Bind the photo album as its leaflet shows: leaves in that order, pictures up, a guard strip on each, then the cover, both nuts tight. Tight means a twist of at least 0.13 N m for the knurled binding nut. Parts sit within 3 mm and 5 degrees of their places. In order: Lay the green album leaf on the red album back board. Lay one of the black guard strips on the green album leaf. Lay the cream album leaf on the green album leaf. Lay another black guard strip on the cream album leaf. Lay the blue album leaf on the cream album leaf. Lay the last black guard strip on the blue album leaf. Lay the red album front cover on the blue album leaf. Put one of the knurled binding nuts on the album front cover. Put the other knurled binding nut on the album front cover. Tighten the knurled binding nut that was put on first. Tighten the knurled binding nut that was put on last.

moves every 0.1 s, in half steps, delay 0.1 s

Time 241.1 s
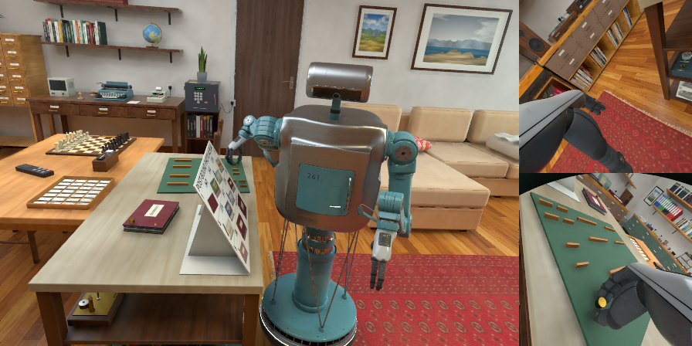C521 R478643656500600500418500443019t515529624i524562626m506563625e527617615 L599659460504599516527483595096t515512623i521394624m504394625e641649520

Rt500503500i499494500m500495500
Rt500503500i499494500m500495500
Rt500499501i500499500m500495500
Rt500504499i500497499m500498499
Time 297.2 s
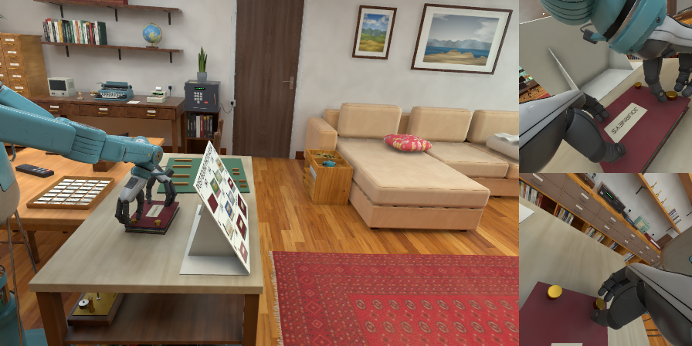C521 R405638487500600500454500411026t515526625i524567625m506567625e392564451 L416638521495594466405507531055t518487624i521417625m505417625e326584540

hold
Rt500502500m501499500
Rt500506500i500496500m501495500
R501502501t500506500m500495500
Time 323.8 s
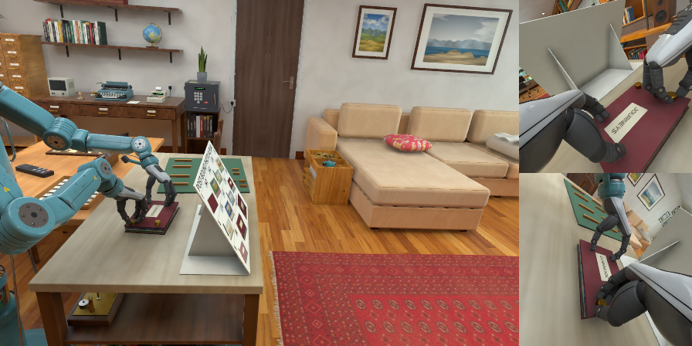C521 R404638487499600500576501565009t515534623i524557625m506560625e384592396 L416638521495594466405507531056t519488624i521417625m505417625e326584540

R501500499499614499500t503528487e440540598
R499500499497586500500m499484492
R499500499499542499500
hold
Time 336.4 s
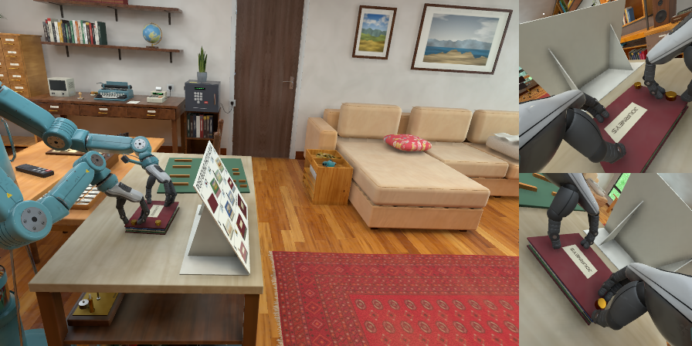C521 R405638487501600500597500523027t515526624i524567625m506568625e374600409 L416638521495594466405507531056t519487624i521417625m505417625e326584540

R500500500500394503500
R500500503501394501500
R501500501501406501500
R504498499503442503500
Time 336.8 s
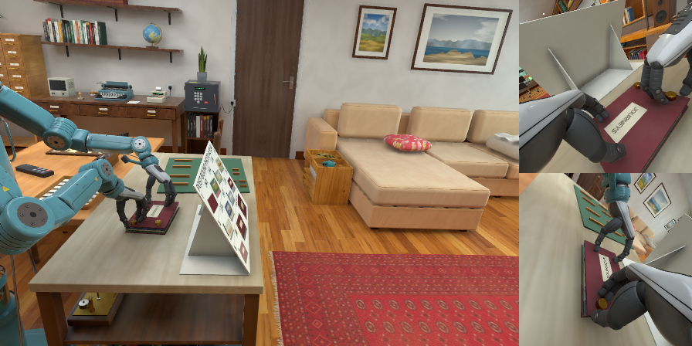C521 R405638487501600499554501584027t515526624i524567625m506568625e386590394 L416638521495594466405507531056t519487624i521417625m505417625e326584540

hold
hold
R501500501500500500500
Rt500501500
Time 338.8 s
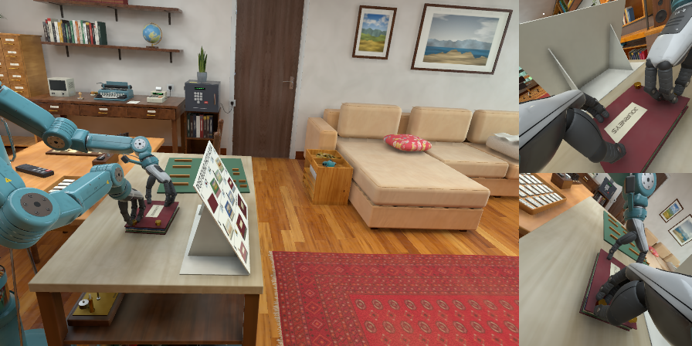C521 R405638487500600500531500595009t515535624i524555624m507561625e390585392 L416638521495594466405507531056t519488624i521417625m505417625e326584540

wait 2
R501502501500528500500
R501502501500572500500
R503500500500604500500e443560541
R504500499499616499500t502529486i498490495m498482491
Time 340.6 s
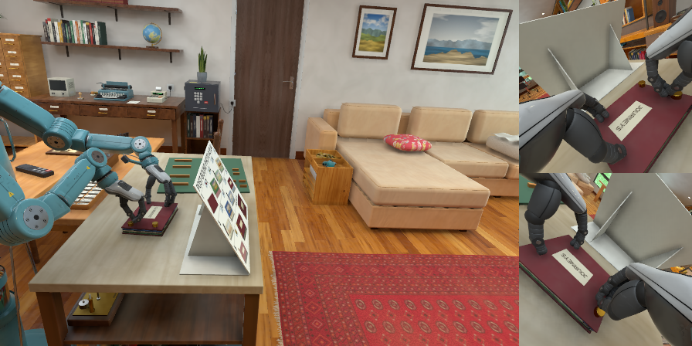C521 R405636487500600500600500500000t516546621i524556625m506556623e371601415 L416638521495594466405507531058t519489624i521417625m505416625e326584540

R499496499500474500500t499488501i499508500
R500494497500468500500t500495500
R500494497499464501500
R499496496499464501500
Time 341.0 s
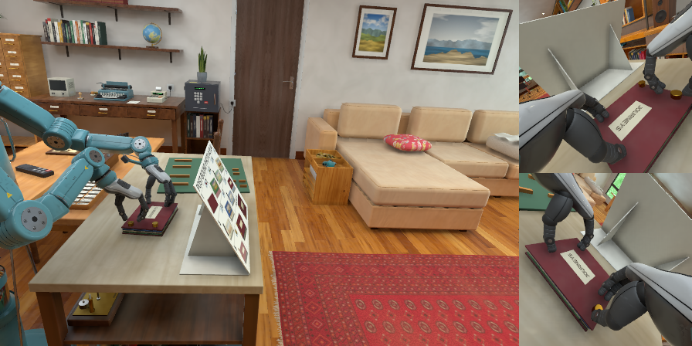C521 R405635486500600500599499517029t515525624i524569625m506569625e373600410 L416638521495594466405507531058t519489624i521417625m505416625e326584540

R499498496500462500500e524484461
R499500499500462500500
R500500497501462501500
R500502497501462501500
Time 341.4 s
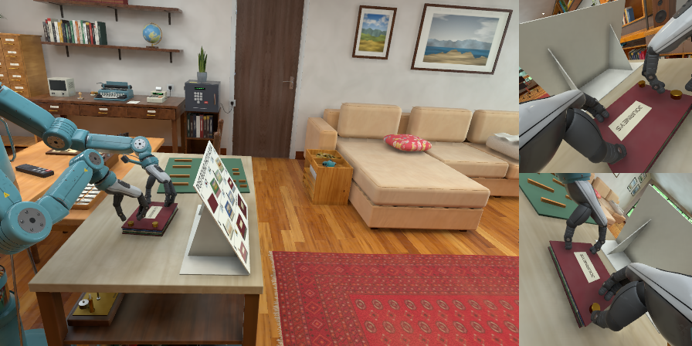C521 R404634485501600499590500543030t515525624i524569625m506569626e378598402 L416638521495594466405507531058t519489624i521417625m505416625e326584540

R500504497500462500500
R499506499500464500500
R500508500503464500500
R501512499504462499500
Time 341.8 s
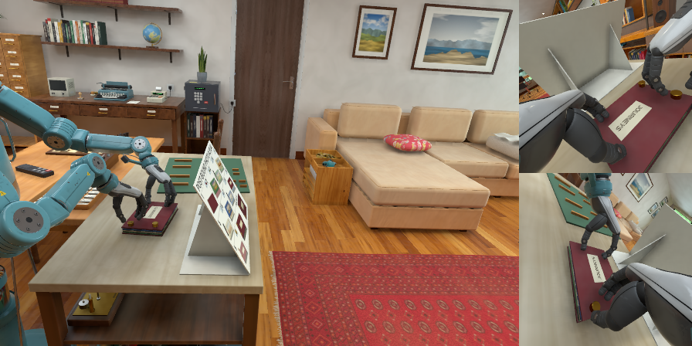C521 R404635485501600500575500566030t515525624i524569625m506569626e382594396 L416638521495594466405507531058t519489624i521417625m505416625e326584540

R501516499506464497500
R501516499504468496500
R500514500503476497500
R501508501503484500500
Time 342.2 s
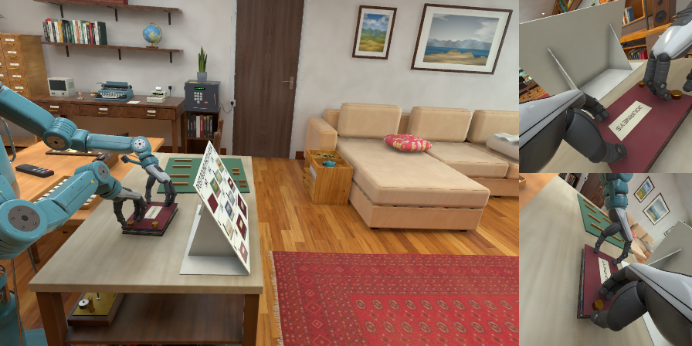C521 R404637485503600503556496583030t515525624i524569625m506569626e384590390 L416638521495594466405507531058t519489624i521417625m505416625e326584540

R503504500
R503502500500498500500
hold
hold
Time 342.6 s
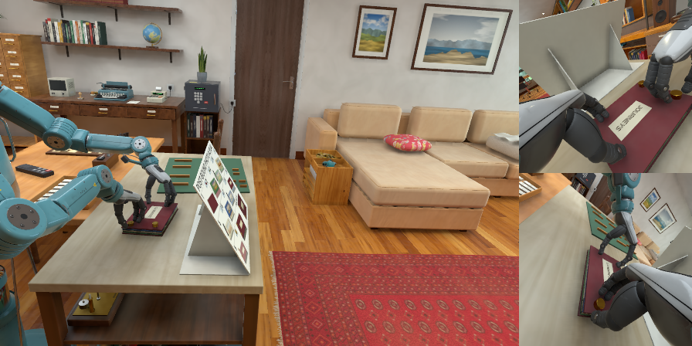C521 R404638485503600504549495587030t515525624i524569625m506570626e385589389 L416638521495594466405507531058t519489624i521417625m505416625e326584540

hold
R499502501t500503500i500497500m500496500
R499504501t500505500i500496500m500495500
Ri500496500m500495500
Rt500504500i500495500m500494500
Rt500504500i500495500m500494500
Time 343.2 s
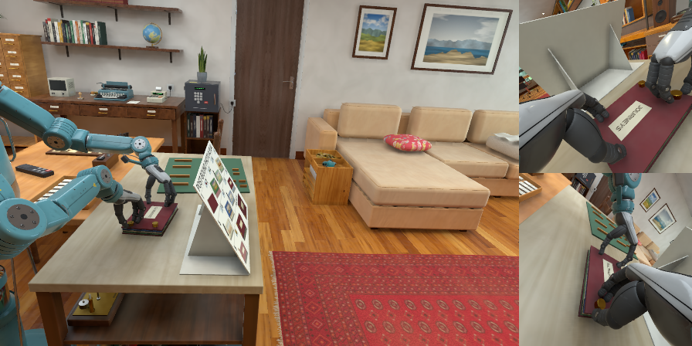C521 R404639485503600505549495587022t515528624i524565625m506565626e385589389 L416638521495594466405507531058t519489624i521417625m505416625e326584540

Ri500495500m500494500
Rt500499500i500495500m500494500
Ri500495500m500494500
Ri500495500m500500499
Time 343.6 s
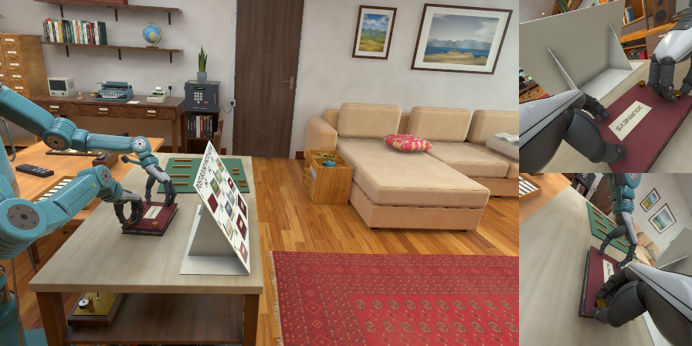C521 R404638485503600505549494587015t515529624i524559626m506559626e385589389 L416638521495594466405507531058t519489624i521417625m505416625e326584540

R500506500499502501500t501508498i499498499m500496498
R499504499499516501500t502521494i498492496m499491495
R499504499499530501500t504532488i497486494m499485493
R500504500500538500500t505533486i497485493m499484491
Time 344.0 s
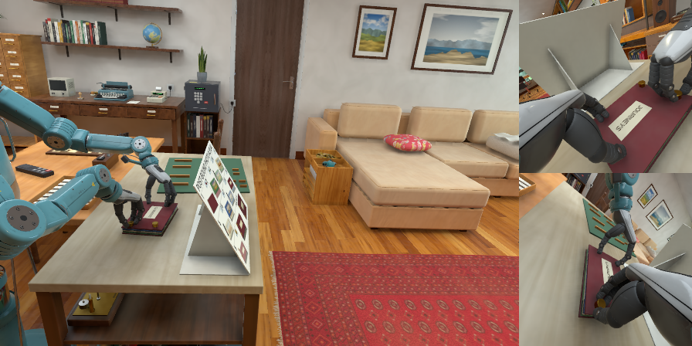C521 R404639485503600504556495583012t514531624i524558625m506558625e384590389 L416638521495594466405507531058t519489624i521417625m505416625e326584540

R501504501500540500500t506533485i497484493m499483491e476524522
R501502501500540500500
R500502500500540500500t510533486
R500502500501540499500t512532486m500485492
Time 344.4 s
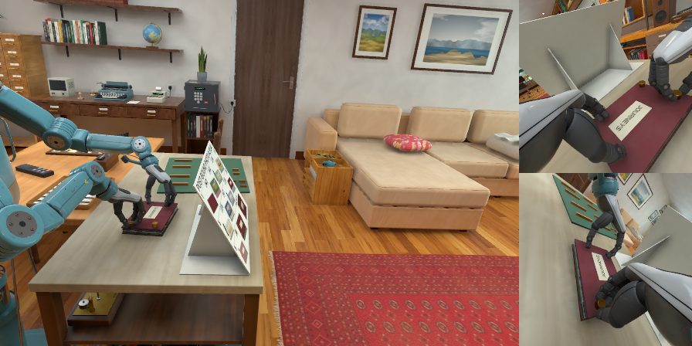C521 R404639485503600503576496565008t508533623i525556625m504556624e379595394 L416638521495594466405507531058t519489624i521417625m505416625e326584540

R501502501500540497500
R501502501499540499500t516531486
R503502500500542500500t518530486m503489494
R503502500500542500500
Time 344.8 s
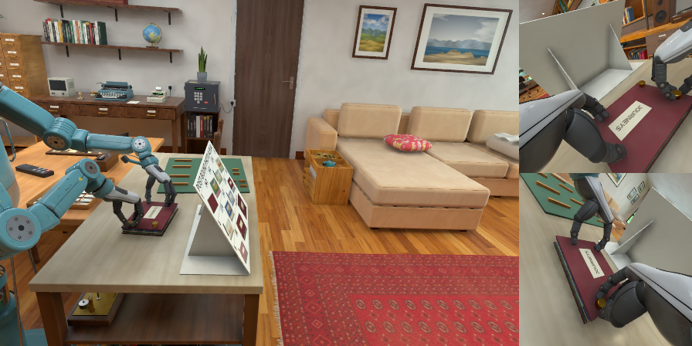C521 R404639485505600502591495541003t504536622i525556624m502552623e373600400 L416638521495594466405507531058t519489624i521417625m505416625e326584540

R501502501499540501500t521529487i495485494m503490495
R500502503499540501500t512527488m501488494e482508543
R501502504500538500500
R500502506500524500500i494482493m499488494
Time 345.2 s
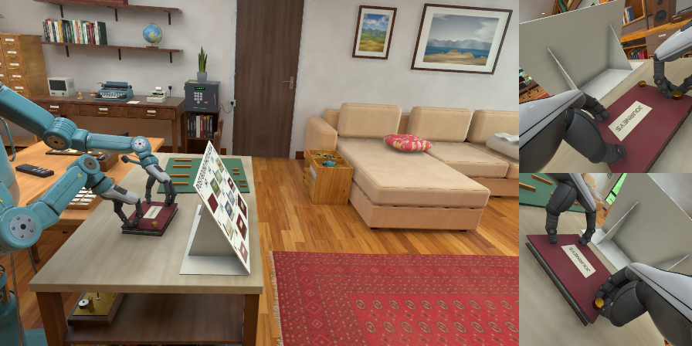C521 R404639484505600501599495513000t506541621i526557625m506550623e368603407 L416638521495594466405506531058t518489624i521417625m505416625e326584540

R497502506
Rt511524489
Ri499491496m498485492
hold
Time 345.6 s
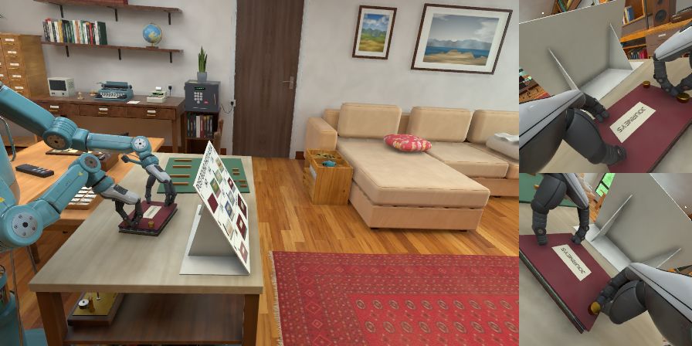C521 R404639484505600501600495505000t510545620i521547622m507553625e367603411 L416638521495594466405506531060t517491624i521417625m505416625e326584540

R497494503t508518492i499493497m498487493
R497480500t505501499i500505500m500499497
R500472500499496501500t502481504i502516502m503514500
R508478500498492504500t502474505i503519502m502517501
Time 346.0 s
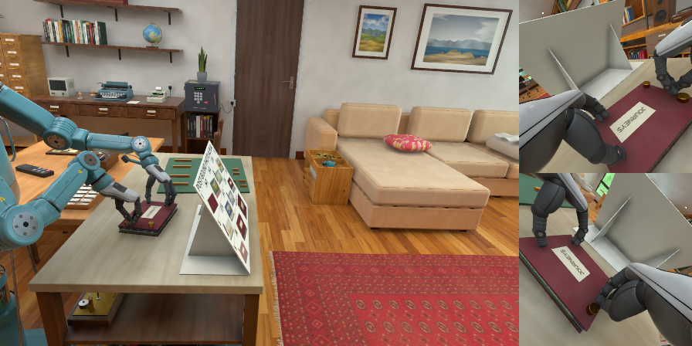C521 R404636484505600501600495505000t513549619i523551623m503553624e367603411 L416638521495594466405506531059t517491624i521417625m505416625e326584540

R517486501500486506500i501514502m501514502
R525486501501478507500i499509501m501508501
R534488502500472506500
R538492500498468504500
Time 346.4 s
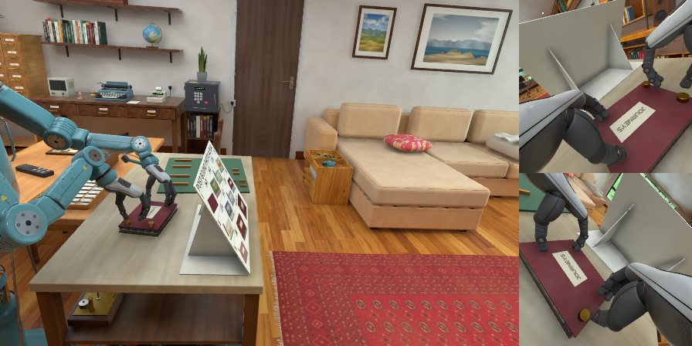C521 R407632484501600500598499518030t515524624i524569625m506570625e371602409 L416638521495594466405506531059t517491624i521417625m505416625e326584540

R541496498499466501500
R541498498500466500500
R541498498500466500500
R540498499501468501500e535474473
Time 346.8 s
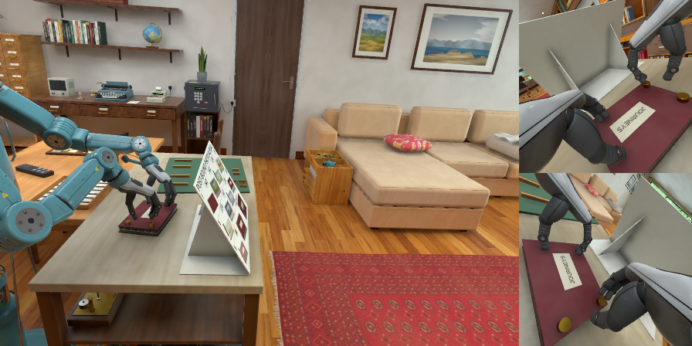C521 R416631484500600500591500541032t515523624i524570626m506571625e377598404 L416638521495594466405506531059t517491624i521417625m505416625e326584540

R531500499501474501500
R523500498500482500500
R514500501500464500500
R507500502500426500500
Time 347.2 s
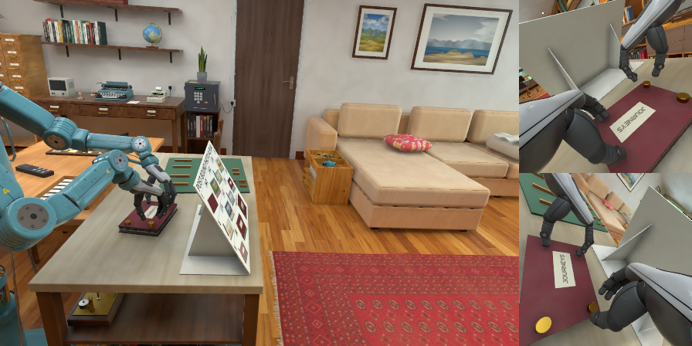C521 R421631484500600499582500558032t515523624i524570626m506571625e383593400 L416638521495594466405506531059t517491624i521417625m505416625e326584540

R501502499501400501500 L497514500
R501502499501394501500
R503500500501396501500
R503500500501398501500
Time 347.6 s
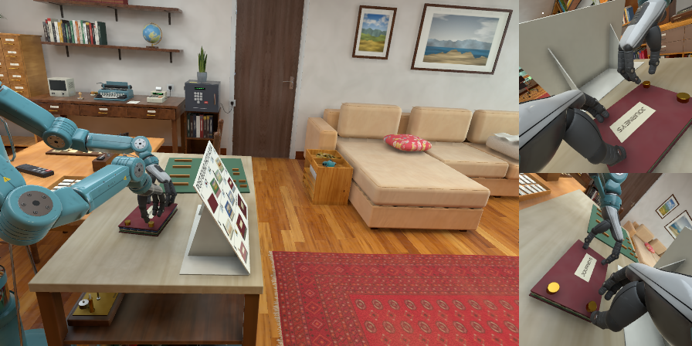C521 R422631484501600499526501597032t515523624i524570626m506571625e392584393 L416638521495594466405506531059t517491624i521417625m505416625e326584540

R503500500501398501500
R500500503500394503500
R500500503500390503500
R500500503501386501500
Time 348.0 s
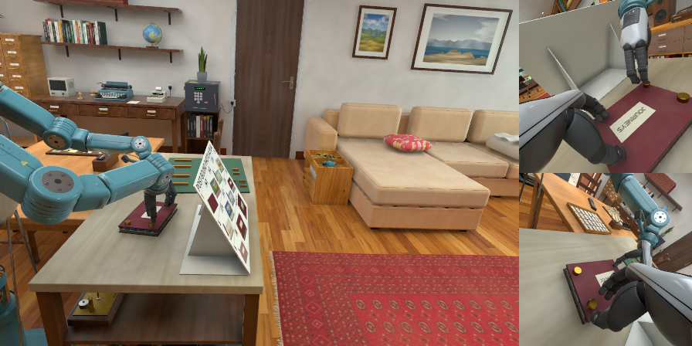C521 R422631484500600500453501588032t515523624i524570626m506571625e399577402 L416638521495594466405506531060t517491624i521417625m505416625e326584540

R499500501500392500500
R499512501499430501500
R500526500497472500500
R501532499
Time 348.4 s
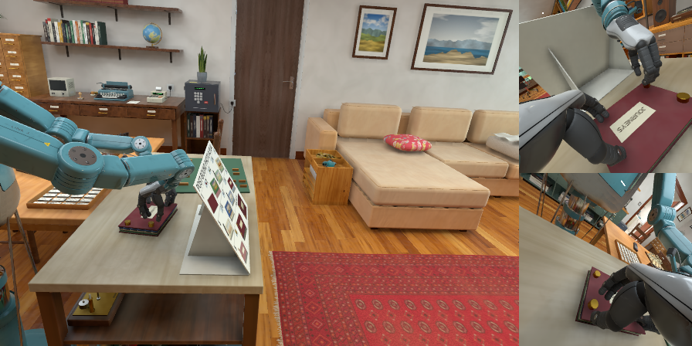C521 R422634484500600501410499544032t515523624i524570626m506571625e401571425 L416638521495594466405506531060t517491624i521417625m505416625e326584540

R501528499
R501518501
hold
hold
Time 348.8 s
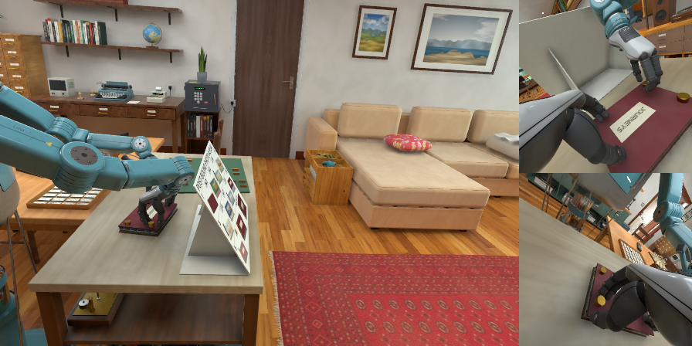C521 R422637484500600500410500544032t515523624i524570626m506571625e400571427 L416638521495594466405506531060t517491624i521417625m505417625e326584540

R501502501
hold
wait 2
R494500500t500505500i500494500m500495500
R490500498
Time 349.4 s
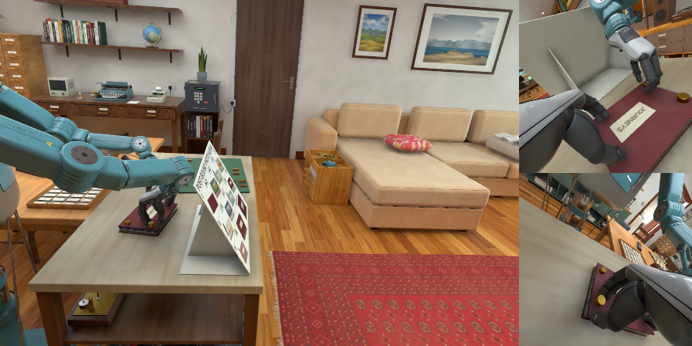C521 R422637484500600500410500544032t515523624i524570626m506571625e400571427 L416638521495594466405506531060t517491624i521417625m505417625e326584540

Rt500505500i500494500m500495500
R499502499t500504500i500494500m500495500
Rt500503500i500494500m500495500
Rt500503500i500494500m500495500
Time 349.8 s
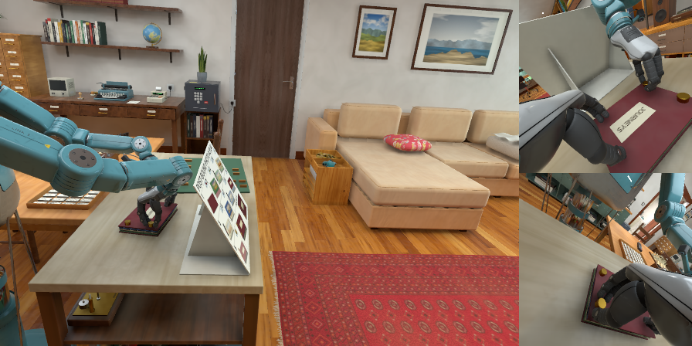C521 R421637483500600500410500544018t516530624i524562626m506564625e400572425 L416638521495594466405506531060t517491624i521417625m505417625e326584540

Rt500504500i500494500m500495500
R501502501500508500500i500499499m500495500
R501502501500546500500t500503499i499497499m500498499e503516441
R503502500500588500500t500510497i499494498m500496498
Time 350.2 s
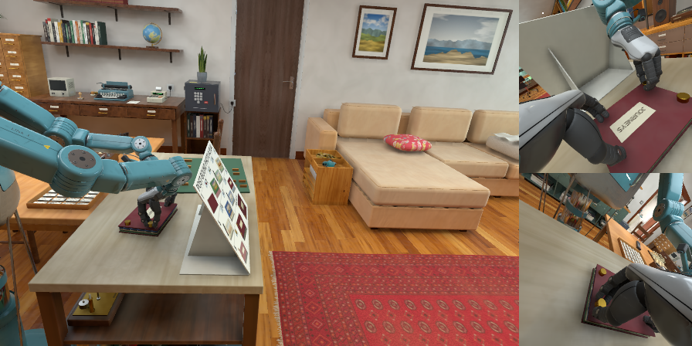C521 R420638484501600500413501550013t516531625i524558626m506559626e400573424 L416638521495594466405506531060t517491624i521417625m505416625e326584540

R501502499500610500500t501516494i498490496m500494496
R503500500501614501500t502517494i498489496m499492496
R503500500503608500500t503517494m499491496
R503500500501604499500e469526433
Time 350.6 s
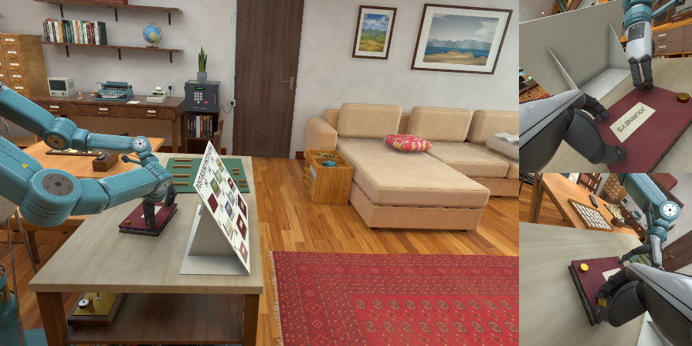C521 R420638483500600499472501596009t515534624i524557625m506559625e398579402 L416638521495594466405506531059t517491624i521417625m505416625e326584540

R501498501501600499500
R501498501501600499500t502516495
R501498501501602499500
R503498500501608499500
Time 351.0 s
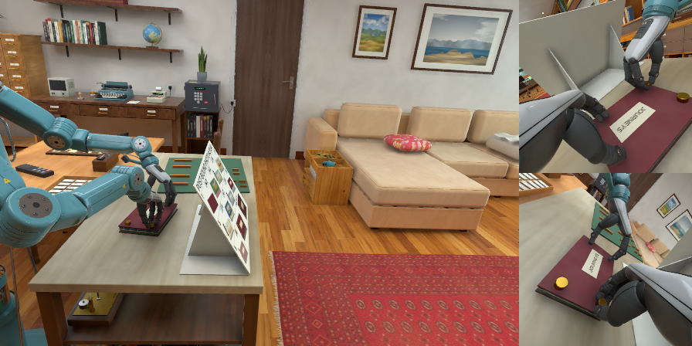C521 R420638484500600499543501590009t515534624i525556625m506559625e391585393 L416638521495594466405506531059t517491624i521417625m505416625e326584540

R503498500500614500500
R503498500500616500500
R503498500499616499500
R503498500499616499500
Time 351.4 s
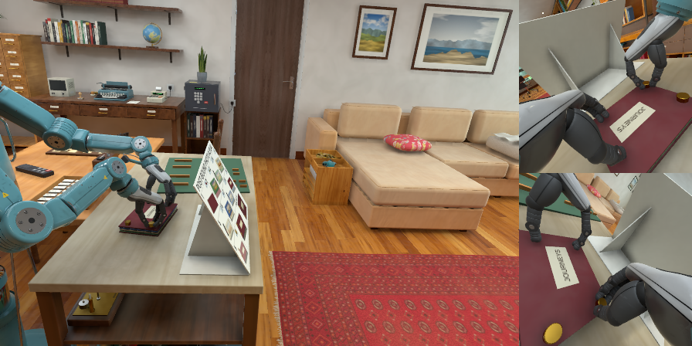C521 R421638484499600501595500531009t515534624i525557625m506559625e379597403 L416638521495594466405506531059t517491624i521417625m505416625e326584540

R503498500497616500500
R501498499497614500500
R499498499497592497500e486480594
R499498499497548497500
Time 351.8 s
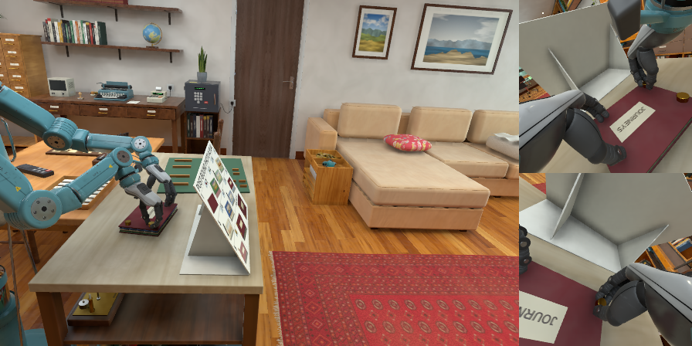C521 R421638484500600500584500446009t516534624i525556625m506558625e369599431 L416638521495594466405506531059t518491624i521417625m505416625e326584540

R500498500499514499500
hold
hold
Rt501509497i498494498m500496498
Rt500501500i500499500m500499500
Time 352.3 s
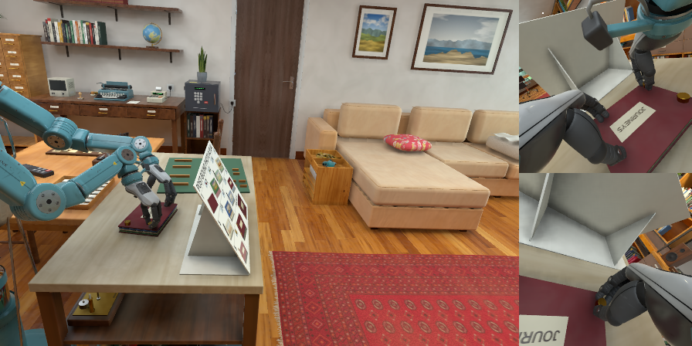C521 R421638484501600500580499440009t516533624i525556625m506558625e369598433 L416638521495594466405506531059t517491624i521417625m505416625e326584540

R503496500t500499500i500501500m500501500
Rt500499500i500502500m500502500
Rt500499499i500502499m500502499
Rt500499500i500502500m500502500
Rt500494500i500509500m500507500
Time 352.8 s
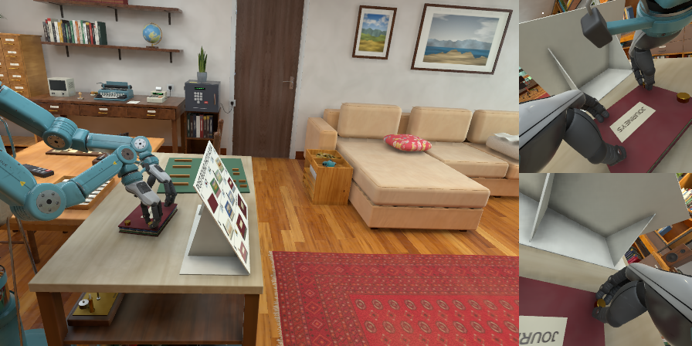C521 R421637484501600500580499440014t516530624i525559625m506560625e370598433 L416638521495594466405506531059t517491624i521417625m505416625e326584540

R500502500t500493500i499508500
Rt500496500
Rt500501500
R501502501500496500500m501500500
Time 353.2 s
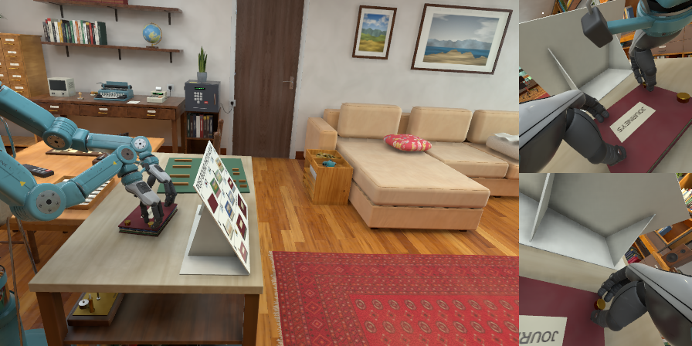C521 R421637483501600500580499440028t516524624i524567625m506567625e370598432 L416638521495594466405506531059t517491624i521417625m505416625e326584540

R501502501500484500500
R500500500501462501500
R500500500500428503500
R503502500500404500500
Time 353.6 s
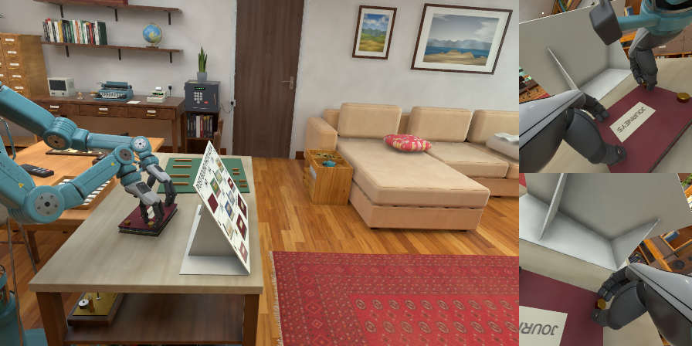C521 R421637484500600500588500452026t516527624i524567625m507567625e370599429 L416638521495594466405506531059t517491624i521417625m505416625e326584540

R503502500500394500500e533498391
R500500500500392500500
R500500500501392501500
R500502500501394501500
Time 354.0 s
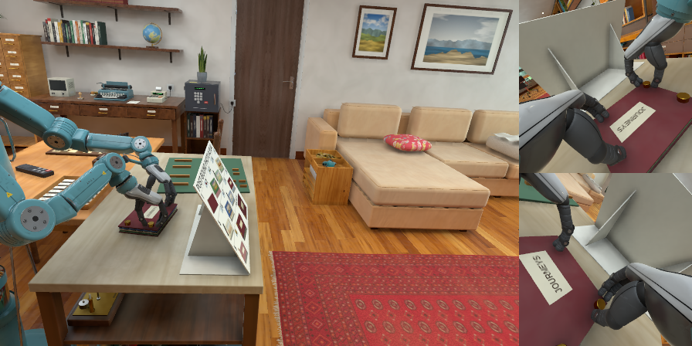C521 R421637484501600499597500523026t516527624i524567625m507567625e376599408 L416638521495594466405506531059t517491624i521417625m505416625e326584540

R501500501501394501500
R501500501500394503500
R503500500503396503500
R506500500503398503500
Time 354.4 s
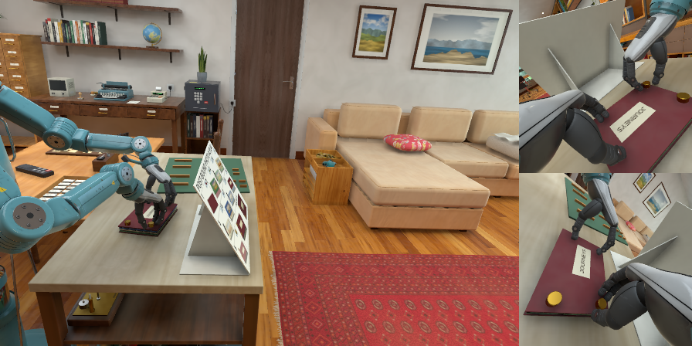C521 R420638484501600498554501584026t516527624i524567625m507567625e387589394 L416638521495594466405506531059t517491624i521417625m505416625e326584540

R506498500501402501500e552444518
R506498500501402501500
R506498500501398501500
R503498503500394503500
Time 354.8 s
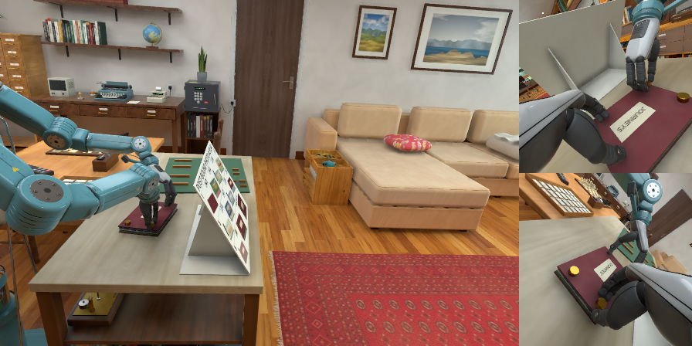C521 R421638483501600499484501599026t516527624i524567625m507567625e397579397 L416638521495594466405506531059t517491624i521417625m505416625e326584539

R501498504500394503500
R501498504500394503500
R501500501500398500500
R500500503500406500500
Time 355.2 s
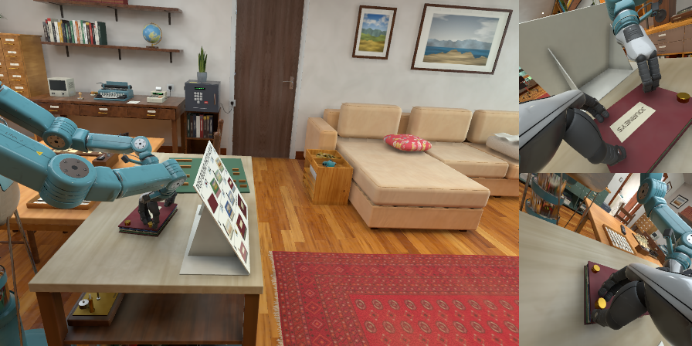C521 R421638484500600501415500553026t516527624i524567625m507567625e400572425 L416638521495594466405506531059t517491624i521417625m505416625e326584539

R500498500497438500500
R500498500497474500500
hold
hold
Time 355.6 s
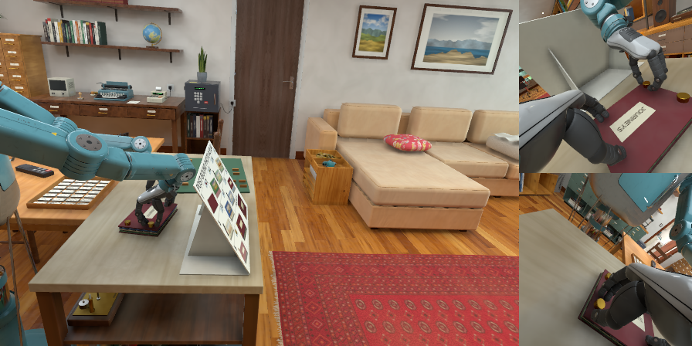C521 R420637484500600501402499519026t516527624i524567625m507567625e398567437 L416638521495594466405506531059t517491624i521417625m505416625e326584539

hold
Rt499504500i500496500m500496500
R501502499i500495500m500495500
Rt500504500i500495500m500495500
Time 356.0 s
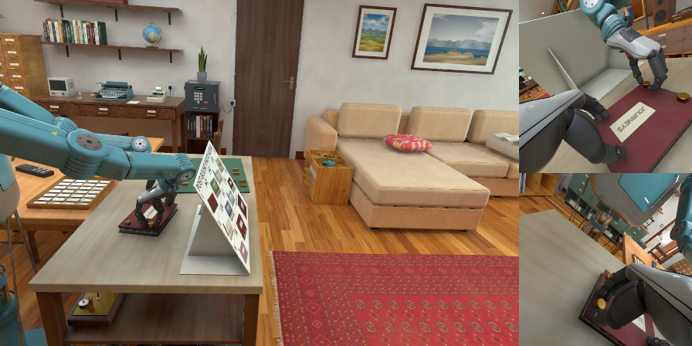C521 R420637483500600500402500519024t515527624i524566625m507566625e398567437 L416638521495594466405506531059t517491624i521417625m505416625e326584539

Rt500504500i500495500m500495500
Rt500504500i500495500m500495500
Rt500499500i500495500m500495500
Ri500495500m499500500
